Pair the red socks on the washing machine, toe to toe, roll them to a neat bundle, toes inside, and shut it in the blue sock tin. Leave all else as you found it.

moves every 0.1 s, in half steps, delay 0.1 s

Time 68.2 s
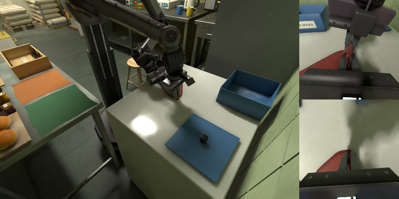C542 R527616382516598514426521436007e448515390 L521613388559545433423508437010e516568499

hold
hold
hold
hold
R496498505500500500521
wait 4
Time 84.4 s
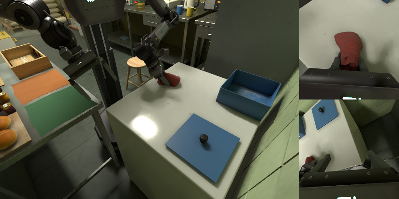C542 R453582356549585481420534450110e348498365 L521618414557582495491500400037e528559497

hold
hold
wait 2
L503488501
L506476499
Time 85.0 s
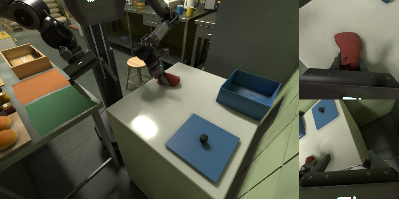C542 R453582356549585481420534450110e348498365 L521618414557582495491500400037e528559497

L513458494500502500500
L525444492500504500500
L548440490500510500500
L568442489500516500500
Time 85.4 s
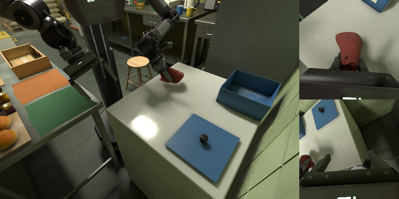C542 R453582356549585481420534450110e348498365 L527607412557582493487500401037e528558499

L586446487498522501500
L598450487497526499500
L603450488499528498500
L605448487499528498500
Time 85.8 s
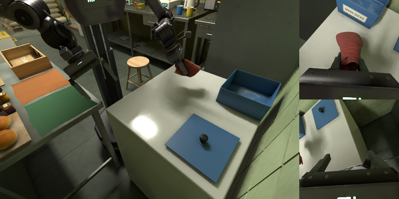C542 R453582356549585481420534450110e348498365 L548595409554582482469499405037e519565507

L605450487499526498500
L604450486501526497500
L602454479501526497500
L600462472499526498500
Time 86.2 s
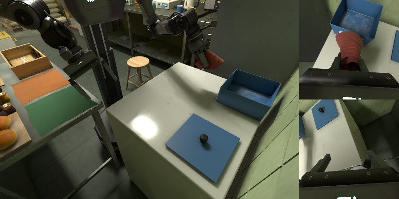C542 R453582356549585481420534450110e348498365 L571585405550582472451500413037e503574494

L596470457499524498500e515484402
L593476445499520498500e553464414
L589480443498518501500e573450427
L580482444498518501500e575444442
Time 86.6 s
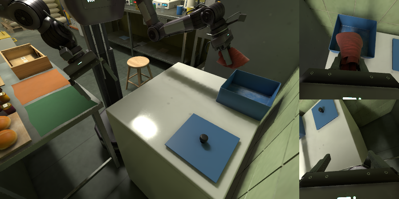C542 R453582356549585481420534450110e348498365 L593581395545582465438500422037e511568476

R499498503 L558484457497514499500e561450462
L537486473497508499500e544462480
L515490486
hold
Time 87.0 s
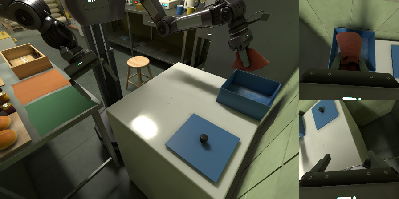C542 R453582356549585481420534450110e348498365 L602579388542582461432500426037e520560471

hold
L500496500
hold
hold
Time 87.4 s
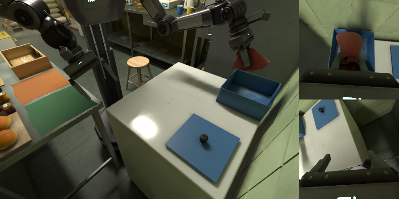C542 R453582356549585481420534450110e348498365 L602579388542582461432500426037e520560471

hold
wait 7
L501498502
L511502495
L524508485
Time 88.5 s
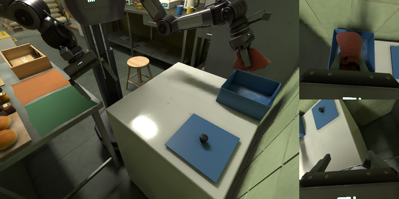C542 R453582356549585481420534450110e348498365 L603579387542582461432499426037e521559470

L538520474500502500500
L548532468
L542550477e538456489
L528564488
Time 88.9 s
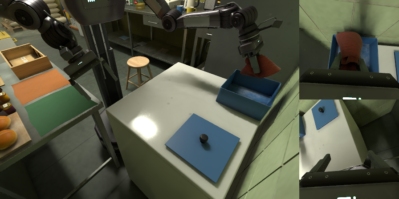C542 R453582356549585481420534450110e348498365 L613587381542582461432500427037e529551467

L515572498
L503572498e509484492
L492564491e504486488
L483554484e496492479
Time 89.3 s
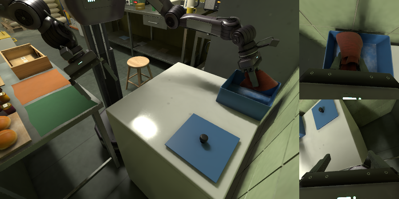C542 R453582356549585481420534450110e348498365 L615602379542582461432500427037e531548467

L476548480502500499500
L473540479
L472534482
L476532487
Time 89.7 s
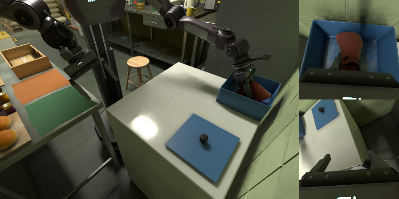C542 R453582356549585481420534450110e348498365 L610613374542582461432501427037e528548463

L483524492
L488516496498500501540
L494506501500500500540
L495500503500500500540
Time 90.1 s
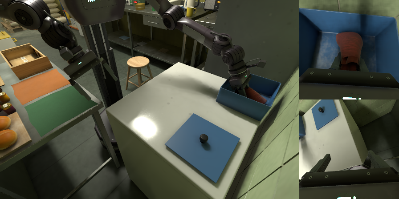C542 R453582356549585481420534450110e348498365 L608617373542582461432500427037e527548461

L498500504500500500540
L498498504500500500540
L498498504500500500540
L498498504500500500537
